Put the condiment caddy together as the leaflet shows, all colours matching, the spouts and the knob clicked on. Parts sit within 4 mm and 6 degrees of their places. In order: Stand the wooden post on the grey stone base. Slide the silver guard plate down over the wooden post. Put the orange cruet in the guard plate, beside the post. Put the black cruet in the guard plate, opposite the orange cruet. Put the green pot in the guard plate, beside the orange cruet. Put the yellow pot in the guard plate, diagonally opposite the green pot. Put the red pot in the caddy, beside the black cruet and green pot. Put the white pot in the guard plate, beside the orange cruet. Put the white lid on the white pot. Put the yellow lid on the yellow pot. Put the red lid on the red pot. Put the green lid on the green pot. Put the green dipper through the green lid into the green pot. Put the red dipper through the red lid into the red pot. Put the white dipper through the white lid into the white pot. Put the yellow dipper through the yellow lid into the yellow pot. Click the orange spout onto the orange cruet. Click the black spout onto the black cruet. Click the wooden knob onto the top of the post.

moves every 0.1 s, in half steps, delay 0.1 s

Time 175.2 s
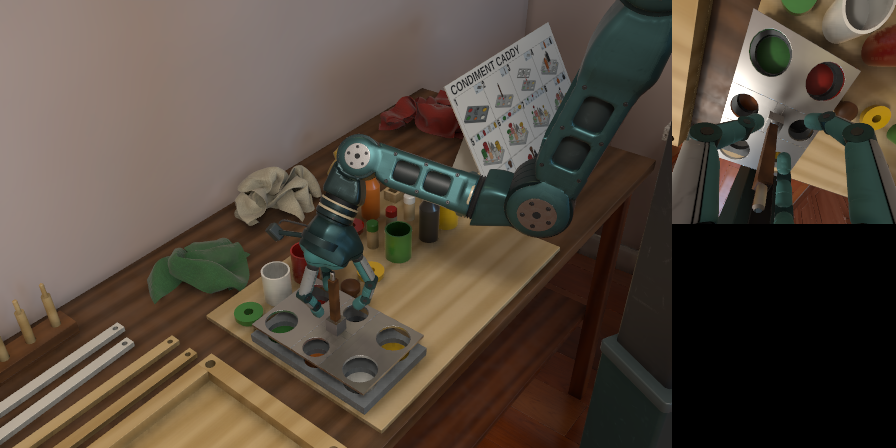C536 R488695470499600501573500568059t500463652i532519653m466519652e562642456

R520486608500538500500
R520484608500538500500t500499500
R522484607501538499500
R522486607501538499500
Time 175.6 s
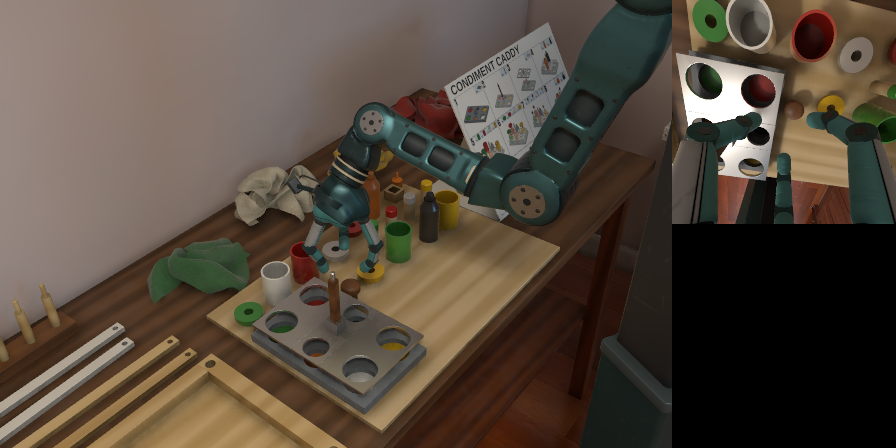C536 R492692492499600500589501546062t500461652i534519652m466520652e562642462

R522488607501538499500
R523490608500538500500
R522490609500538500500
R522490607501538499500
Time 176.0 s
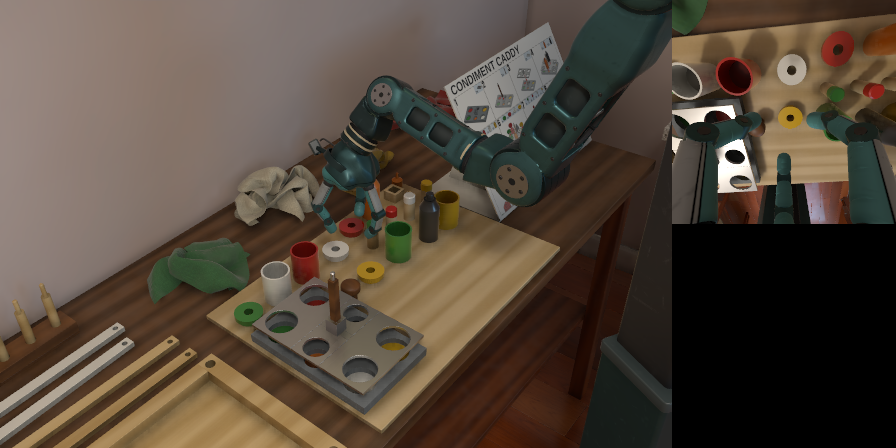C536 R497689515499600500598501520062t500461652i534520652m466520652e560639470

R522492607503538500500
R522492607503538500500
R522494607500538500500
R520494605501538499500
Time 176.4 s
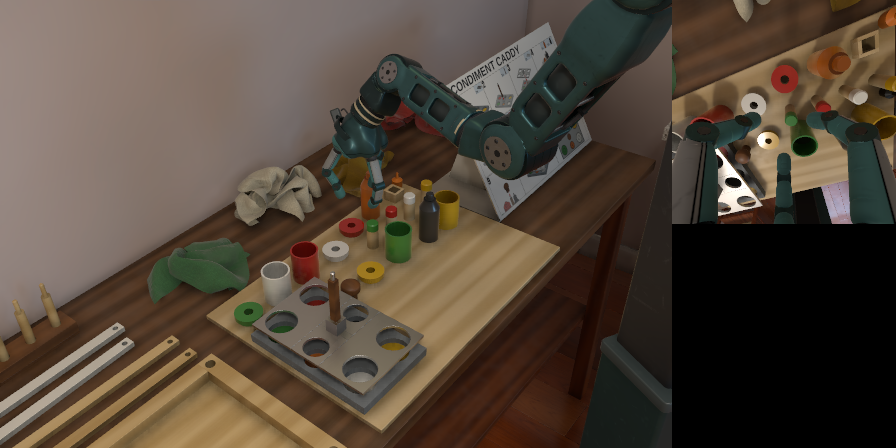C536 R501688537500600500600500493062t500461652i534520652m466520652e558635481

R520494602503536500500
R517498586503530500500
R513504560501522501500
R507506531
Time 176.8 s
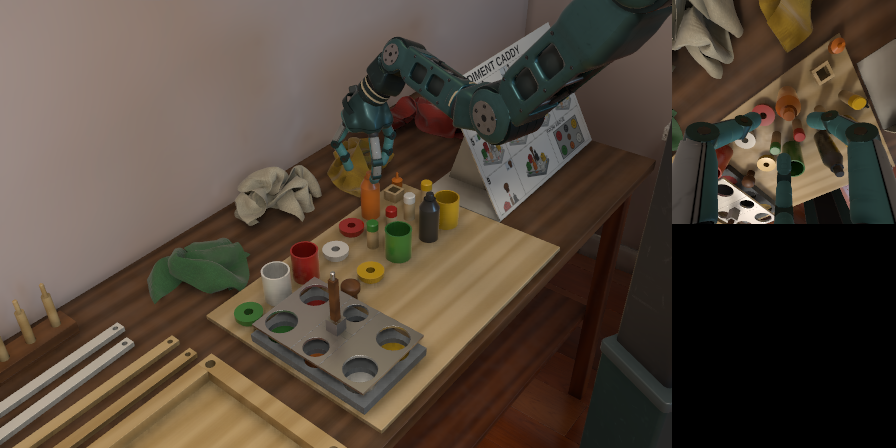C536 R505687556500600500595500469062t500461652i534520652m466520652e556627493

R502502510
R500500500501500499500
hold
hold
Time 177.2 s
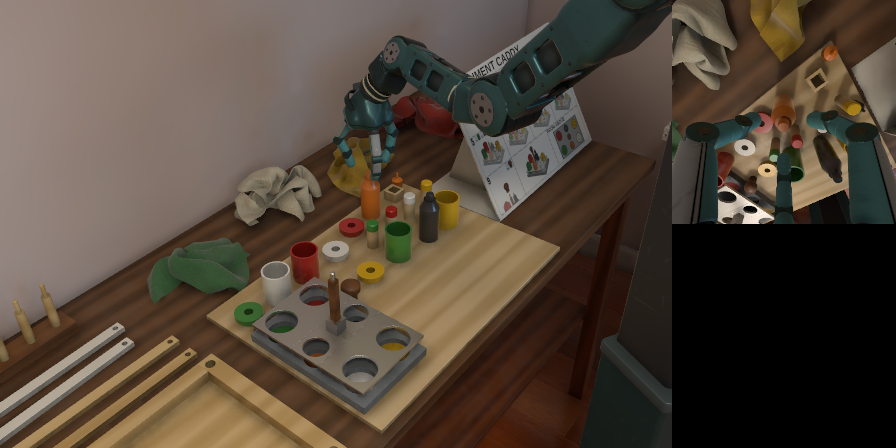C536 R506688559500600500594500467062t500461652i534520652m466520652e555625495

hold
R500538500t500506500i495497500m505497500
R500572500t500511500i491495500m509495500
R500574497t500512500i490494500m510494500
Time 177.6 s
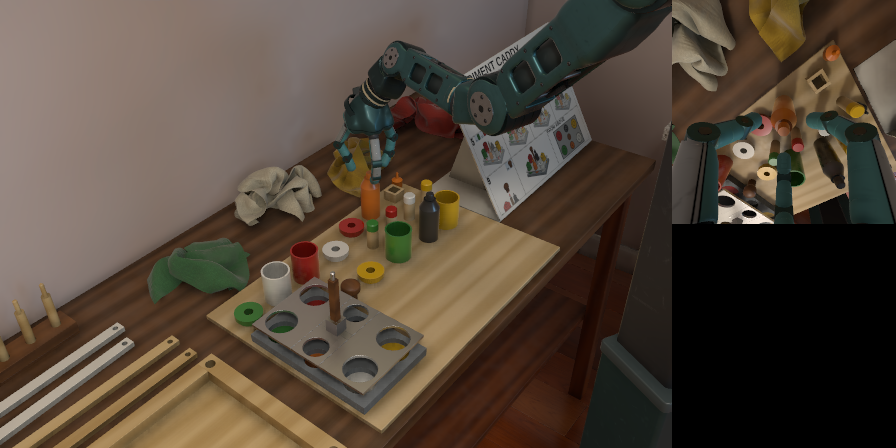C536 R506693558500600500594500467057t500464652i532518652m468518652e555625496

R500548500t500510500i490494500m510494500
R500524500t500508498i490494497m510494497
Rt500517492i479488489m521488489
Rt500521490i475486485m524486485
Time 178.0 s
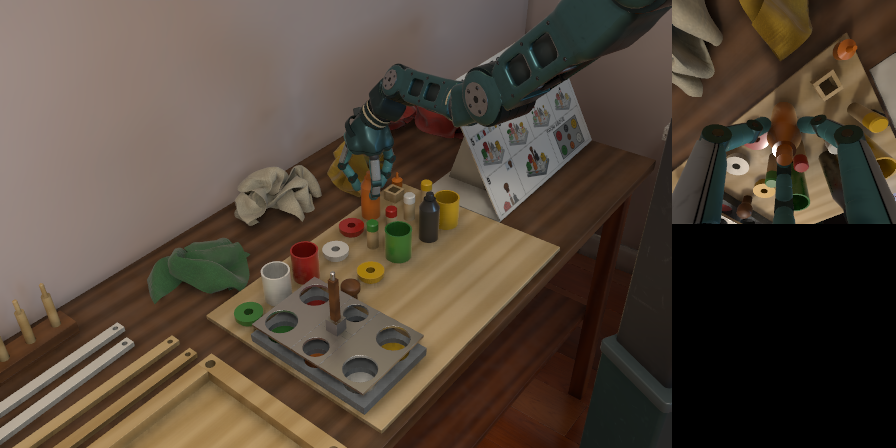C536 R506701559500600500594500467036t500474652i523513652m478513652e553622498

R501500499t500516492i480488489m520489489
Rt500513494i483490491m516491492
Rt500514494i482489491m517490492
Rt500515494i481489490m518490491
R499496499t500516493i480488489m519489490
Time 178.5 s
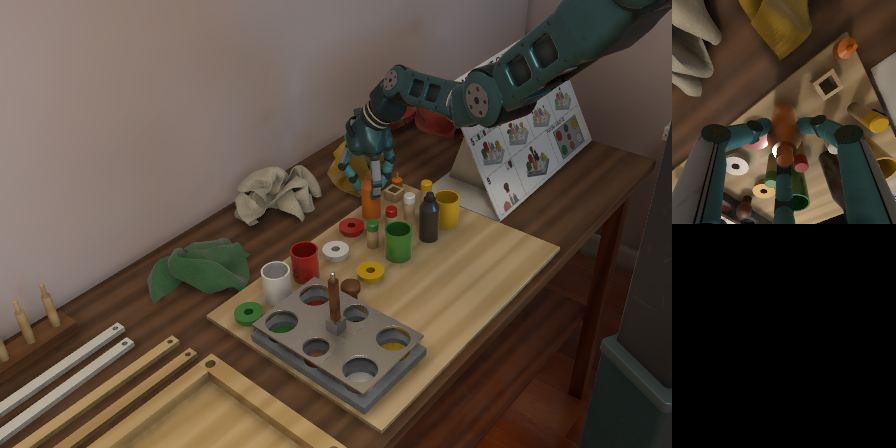C536 R506702558500600500594500467034t500475651i522513652m479512651e554623498

R492478490
R486458477
R472450447
R458454418t500517492i479487488m520488489
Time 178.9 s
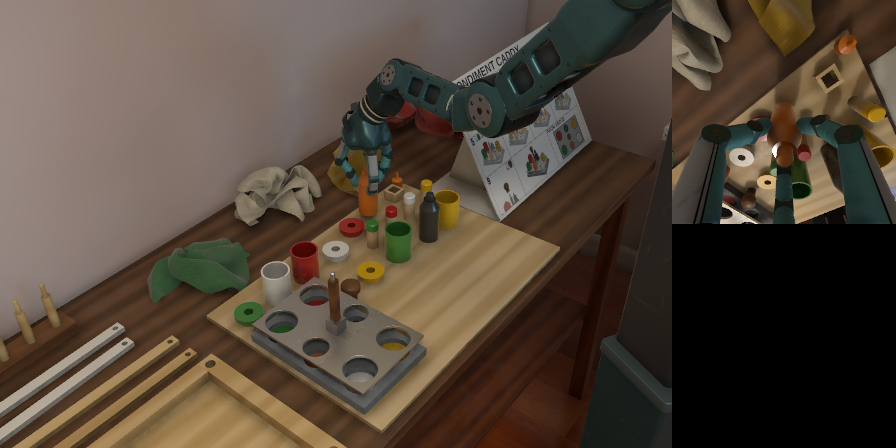C536 R504696555500600501594500467034t500475651i522513651m479512651e554625495

R450460403t500519491i476486486m523487487
R447462400t500522489i473484483m526485484
R450464400500496500500t500523489i472483482m527484483
R452464402500490500500i472483482
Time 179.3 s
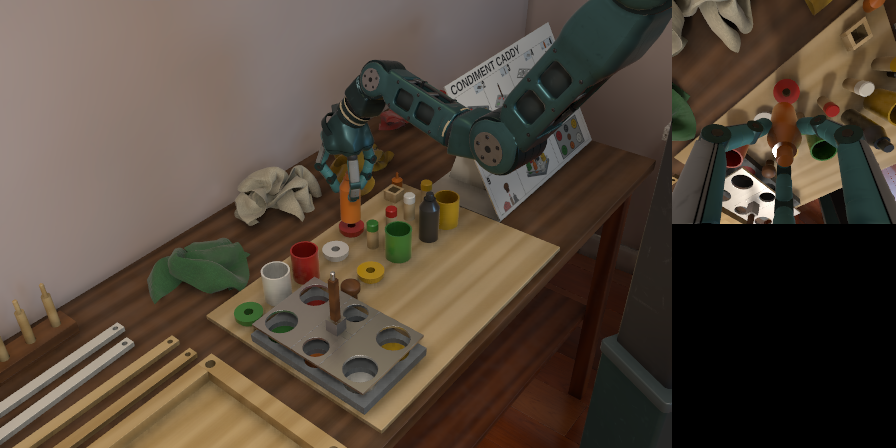C536 R495689538500600501594500467033t500475651i522513651m479512651e554633481

R455466402499480501500i472483482
R454468399497468500500
R456478394499462499500
R456488394500460500500
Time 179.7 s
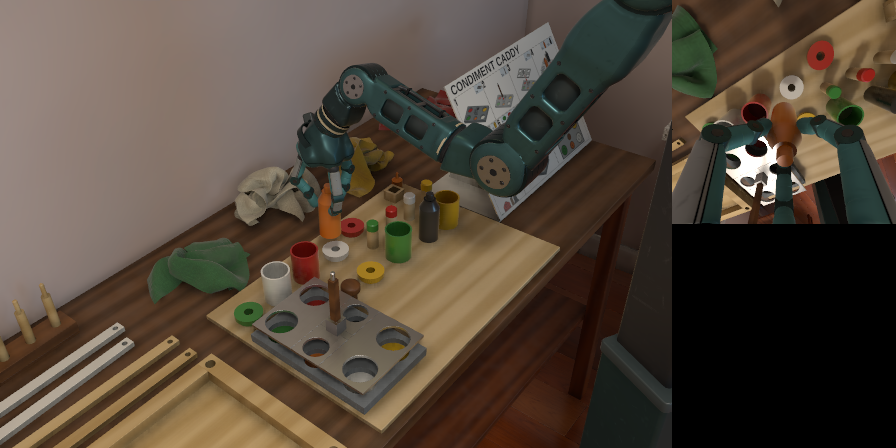C536 R484681515500600501599500483033t500475651i522513651m479512651e553636472

R460498393500460500500
R464502391497460500500
R468502387497460500500
R474502387499460501500
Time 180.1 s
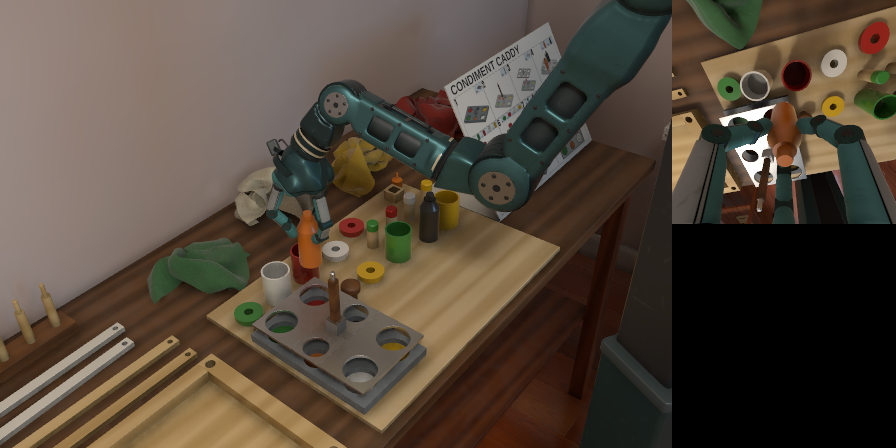C536 R476681492500600501599500512033t500475651i522513651m479512651e551638465

R482504386500460500500
R492508387499460499500
R509518389497462500500
R525528398497464500500
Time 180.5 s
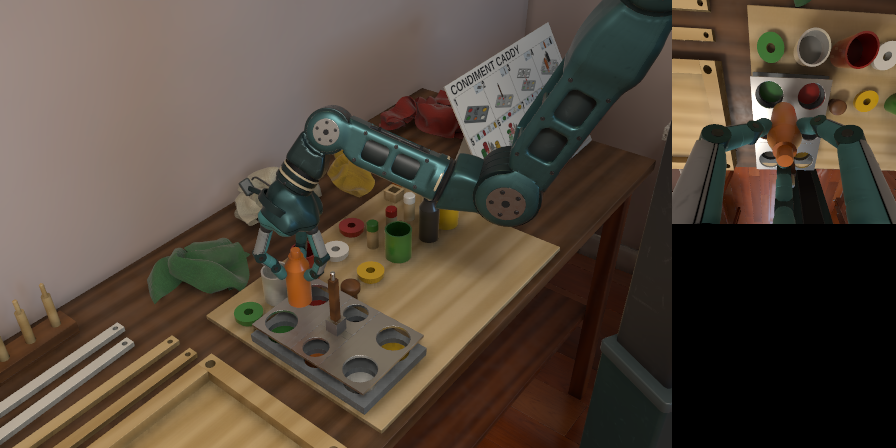C536 R473682469500600501592500540033t500475651i522513651m479512651e551639458

R532536424499470501500
R529534451500478500500
R517522475
hold
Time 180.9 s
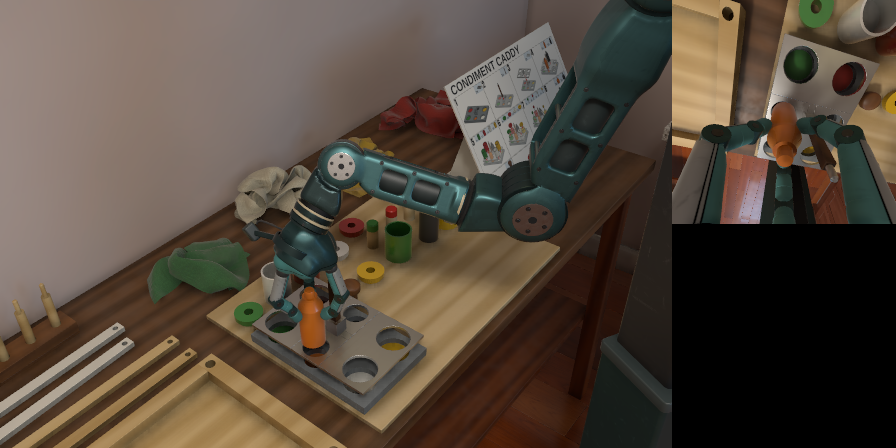C536 R479689454500600501583500556033t500475651i522513651m479512651e557641452

hold
hold
hold
hold
hold
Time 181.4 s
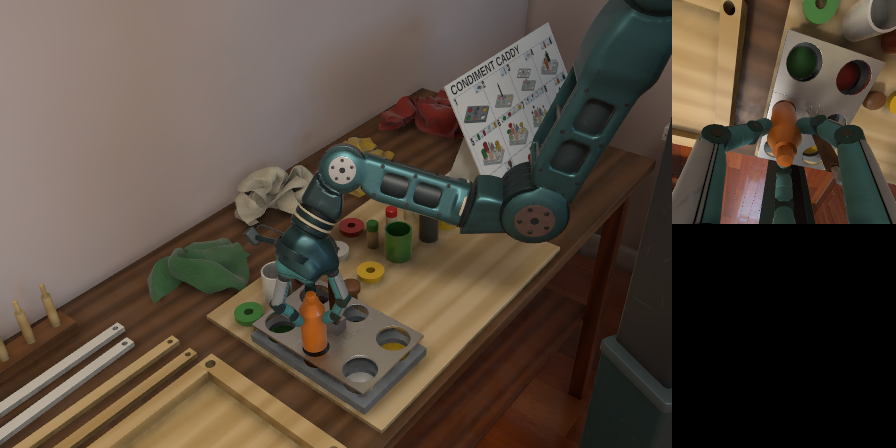C536 R479689454500600501583500556033t500475651i522513651m479512651e558642452

R501504501i472482482
R500508500501500501500i472482482
R500512500i472482482
R500516500t500522489i472482482
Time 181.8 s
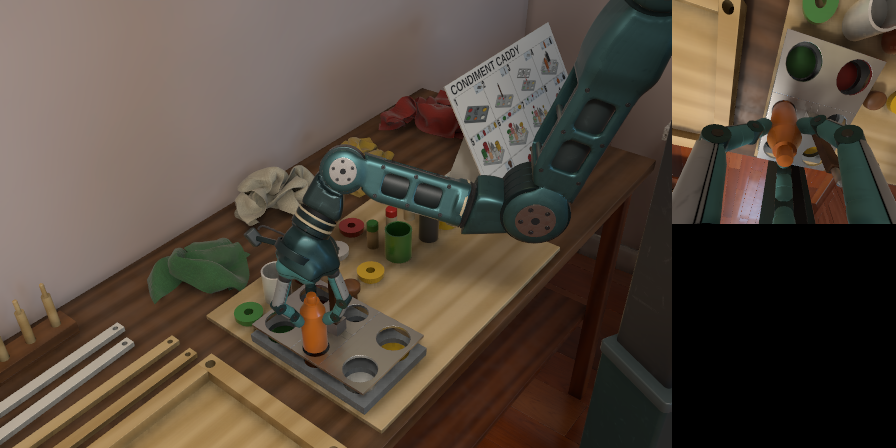C536 R479690454499600501583500556033t500475651i522513651m479512651e558642452

R500524500i472482482
R500530500i472482482
R500530500i472482481
R501526501i472482481
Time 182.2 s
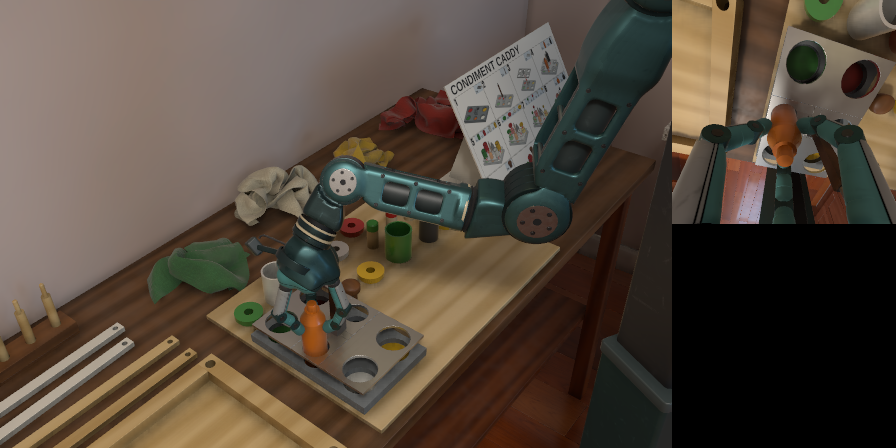C536 R479695454499600501583500556033t500475651i522513651m479512651e558642452

R501520501i472482481m527484483
R500516500t500523489i472482482
R501510499t500523488i472482481
Ri472482481
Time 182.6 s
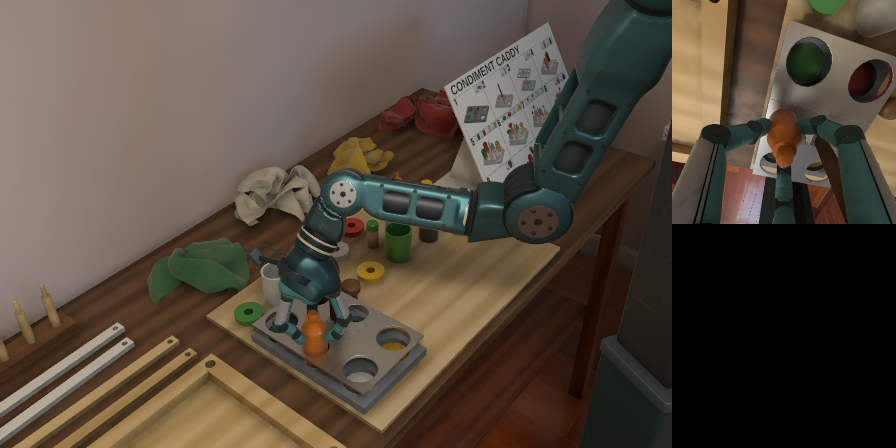C536 R479700454499600501583500556033t500475651i522513651m479512651e559642452

Ri472482481m527484483
R500500500i471481480m528484482
Ri471481480m528483482
Rt500524488i471481480
Ri471481480
Ri471481480
Rt500518491i477485486m522487487
Rt500506498i492495497m508495497
R500498500t500499500i501500500m499500500
Rt500499500
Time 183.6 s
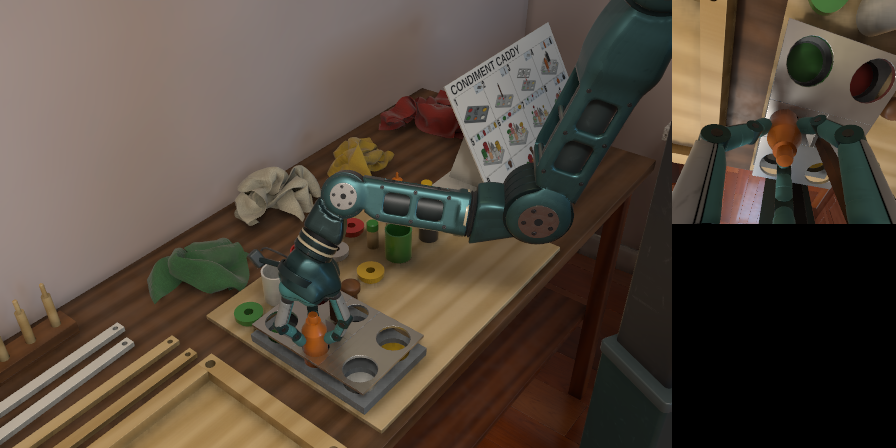C536 R479700454499600501583500556035t500475651i523513651m478512651e559642452

R500498500t500499500i501501500m499501500
R500496500t500498500i501501500m499501500
R500492500t500494500i505503500m495503500
R501474501t500488500i509505500m490506500
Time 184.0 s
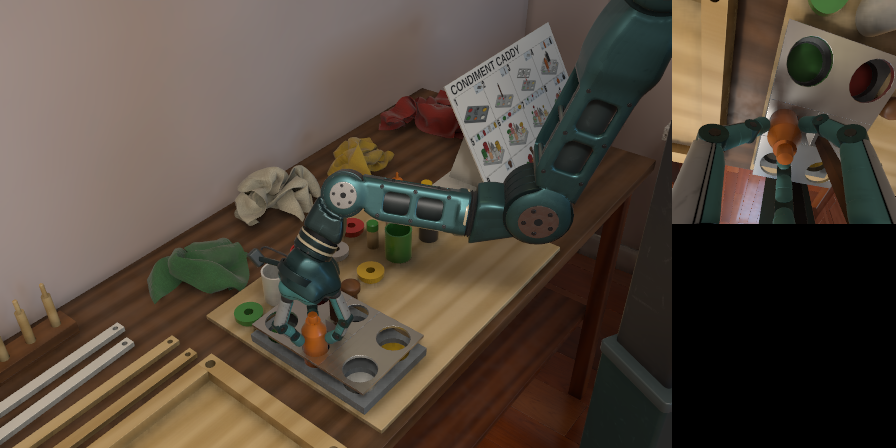C536 R479699454499600501583500556040t500472652i525514652m476514651e559642452

R505454507t500490501m491505501
R517432526
R530424547m497502501
R542424563499498499500
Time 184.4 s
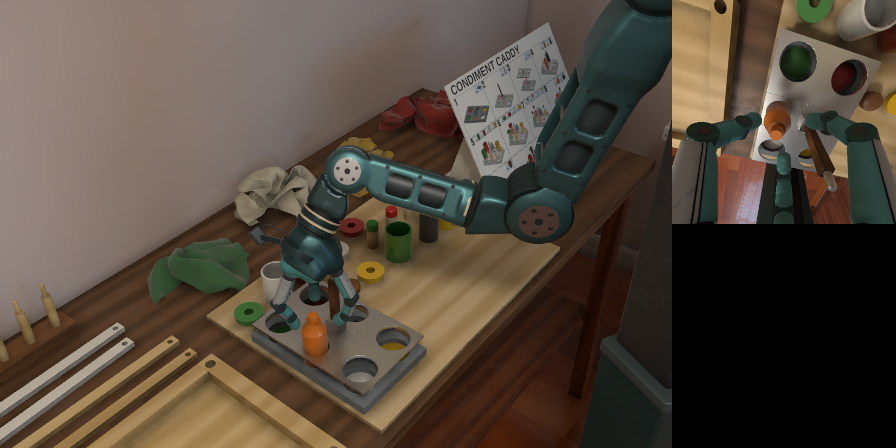C536 R481689457499600501583500556060t500461652i533519652m467519652e559642452

R548434571i501501501
R552450580
R555466585
R558488588500498497500
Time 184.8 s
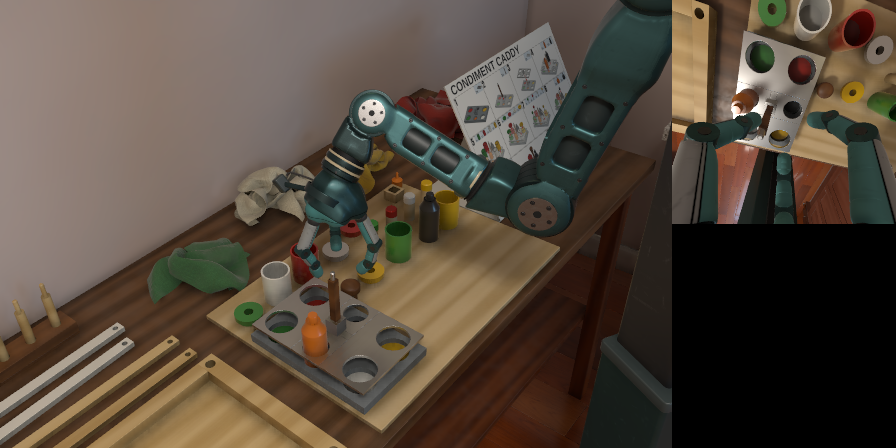C536 R491677472499600501582501557062t500461653i534520653m466519653e562643456

R559506589
R559516589499498499500
R559516592500498500500
R559514592501498499500
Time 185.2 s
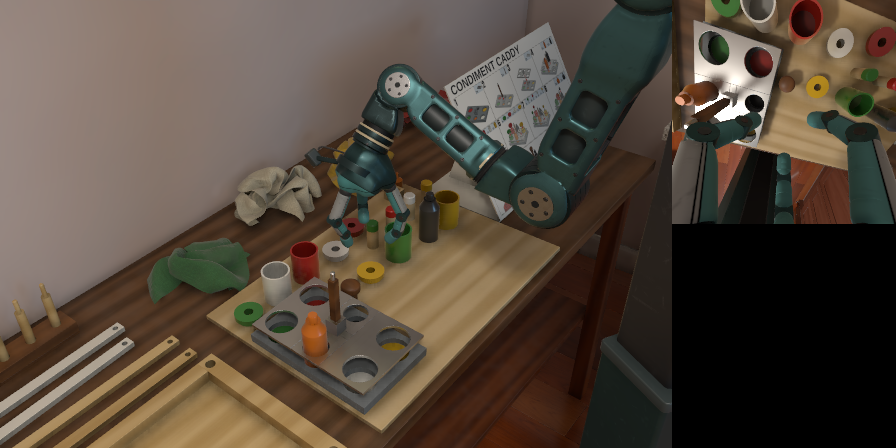C536 R503677491499600500581501558062t500461653i534520653m466519653e565643461

R561514591501498499500
R559516589
R558518591501498499500
R558518591
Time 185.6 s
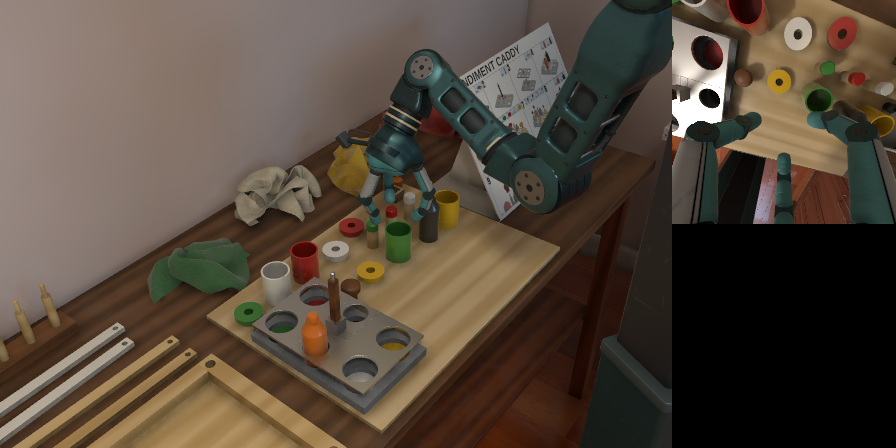C536 R515681510499600500581501559062t500461653i534520653m466519653e567642468

R558518591501498499500
R559518589
R558518585500498500500
R546518569
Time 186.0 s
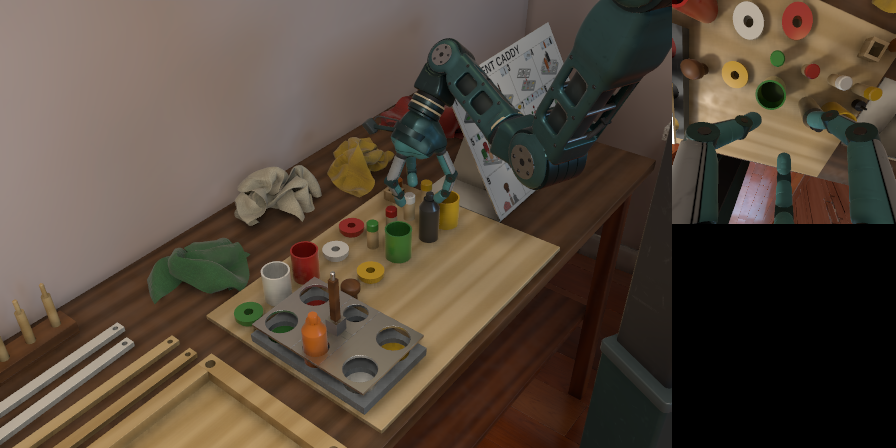C536 R528685528499600500580501560062t500461653i534520653m466519653e568639478

R533518549
R517512526
hold
hold
